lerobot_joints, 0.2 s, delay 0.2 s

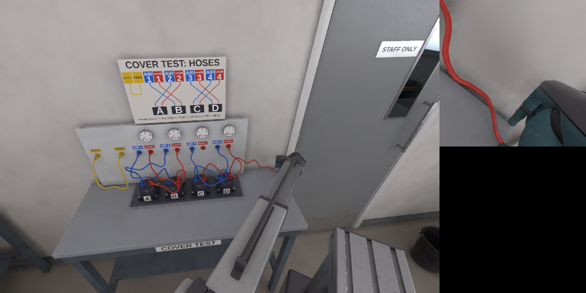R joints 96 81 286 37 -47 -55, 60 -870 899, 8 -15 -98, 51 -84 17, 12, tips 15 26 122, 15 69 123, 6 36 87, -9 31 79, -18 32 71. Torso joints 699. Base. Head -64 35. Camera -10 89 1696, 35 -74 -58, -90 -43 0
{"j1.pos": 95.7, "j2.pos": 81.0, "j3.pos": 285.7, "j4.pos": 36.7, "j5.pos": -46.5, "j6.pos": -54.8, "grip.pos": 12, "thumb_x.pos": 15.1, "thumb_y.pos": 26.0, "thumb_z.pos": 122.0, "index_x.pos": 14.9, "index_y.pos": 68.7, "index_z.pos": 123.0, "middle_x.pos": 6.1, "middle_y.pos": 36.4, "middle_z.pos": 87.1, "ring_x.pos": -8.6, "ring_y.pos": 31.3, "ring_z.pos": 78.9, "little_x.pos": -18.1, "little_y.pos": 31.9, "little_z.pos": 70.8, "t1.pos": 698.8, "forward.pos": 0.0, "left.pos": 0.0, "turn_left.pos": 0.0, "pan.pos": -64.3, "tilt.pos": 35.2}

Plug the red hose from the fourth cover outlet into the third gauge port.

{"j1.pos": 95.6, "j2.pos": 79.3, "j3.pos": 290.5, "j4.pos": 37.6, "j5.pos": -45.2, "j6.pos": -56.0, "grip.pos": 13, "thumb_x.pos": 15.4, "thumb_y.pos": 25.7, "thumb_z.pos": 122.1, "index_x.pos": 14.8, "index_y.pos": 68.8, "index_z.pos": 123.3, "middle_x.pos": 5.9, "middle_y.pos": 36.5, "middle_z.pos": 87.7, "ring_x.pos": -8.6, "ring_y.pos": 30.9, "ring_z.pos": 78.2, "little_x.pos": -17.8, "little_y.pos": 32.1, "little_z.pos": 71.2, "t1.pos": 698.8, "forward.pos": 0.0, "left.pos": 0.0, "turn_left.pos": 0.0, "pan.pos": -64.3, "tilt.pos": 35.2}
